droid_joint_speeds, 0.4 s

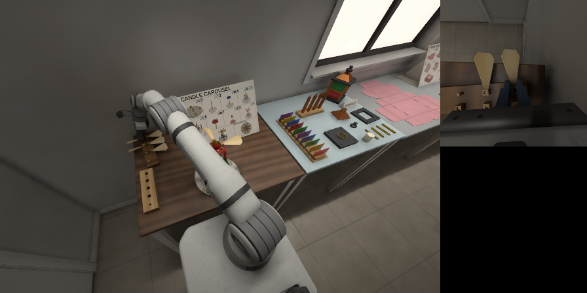R joints -20 67 50 24 60 91, 738 323 48, -4 36 -93, 99 12 0, 11. Torso joints 522. Base. Camera -5 123 728, 59 -22 -78, -36 -93 0

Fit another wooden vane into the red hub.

[0.05, -0.39, 0.48, -0.02, 0.00, -0.22, 0.94, 0.000, 0.000, 0.000, 0.000]
